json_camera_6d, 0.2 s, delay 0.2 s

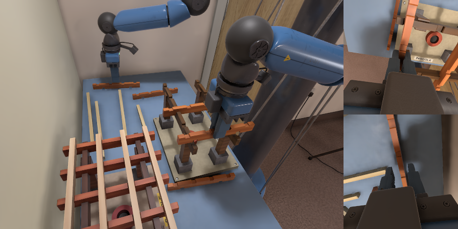R -245 -164 864, -8 74 67, -18 -67 72, 29. L 112 39 483, -7 73 67, -29 -66 69, 10. Base. Camera 1299, 8 -73 -68
{"right": {"position": [-0.245, -0.164, 0.864], "rotation": [-0.980, 0.066, -0.187, -0.182, -0.674, 0.716], "gripper": 0.029}, "left": {"position": [0.112, 0.039, 0.483], "rotation": [-0.953, 0.146, -0.265, -0.293, -0.662, 0.690], "gripper": 0.010}, "base": [0.000, 0.000, 0.000]}

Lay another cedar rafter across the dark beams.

{"right": {"position": [-0.245, -0.164, 0.864], "rotation": [-0.980, 0.066, -0.187, -0.182, -0.674, 0.716], "gripper": 0.029}, "left": {"position": [0.111, 0.044, 0.486], "rotation": [-0.953, 0.145, -0.264, -0.292, -0.663, 0.690], "gripper": 0.000}, "base": [0.000, 0.000, 0.000]}
